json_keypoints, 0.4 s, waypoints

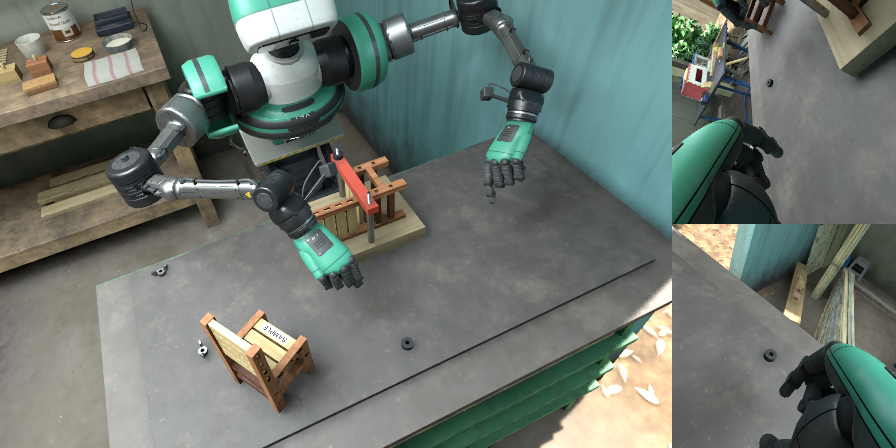R 628 -100 124, -4 21 -98, 97 25 2, 24, tips 15 20 124, 15 74 125, 7 44 75, -10 40 66, -21 40 59. L 591 294 142, 36 10 -93, -27 96 0, 55, tips 15 0 125, 15 -94 126, 6 -44 74, -10 -41 66, -21 -39 59. Base. Camera 1121 -271 843, -64 21 -74, 40 91 -9
{"right": {"points": [631.9, -124.8, 241.5, 606.3, -105.4, 123.8, 649.0, -94.4, 124.6], "thumb": [15.2, 19.9, 124.1], "index": [15.2, 74.0, 125.0], "middle": [6.6, 44.0, 74.6], "ring": [-9.7, 40.1, 65.8], "little": [-21.5, 39.6, 59.2]}, "left": {"points": [548.3, 281.9, 253.4, 581.3, 330.1, 142.2, 601.5, 258.4, 142.1], "thumb": [14.8, 0.5, 124.6], "index": [15.1, -94.3, 125.6], "middle": [6.4, -43.8, 74.0], "ring": [-9.8, -40.7, 66.1], "little": [-21.0, -39.4, 59.3]}, "base": [0.0, 0.0, 0.000]}

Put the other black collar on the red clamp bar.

{"right": {"points": [707.0, -91.5, 188.3, 695.9, -51.0, 73.7, 739.2, -60.2, 74.8], "thumb": [15.4, 20.2, 124.1], "middle": [6.5, 44.1, 74.0], "ring": [-9.7, 40.1, 65.9], "little": [-21.3, 39.6, 58.9]}, "left": {"points": [548.0, 282.1, 253.7, 581.0, 330.3, 142.4, 601.3, 258.2, 142.4], "index": [14.8, -93.8, 125.6], "middle": [6.4, -43.8, 74.1], "ring": [-9.8, -40.7, 65.4], "little": [-20.7, -39.4, 59.4]}, "base": [0.0, -0.1, 0.000]}
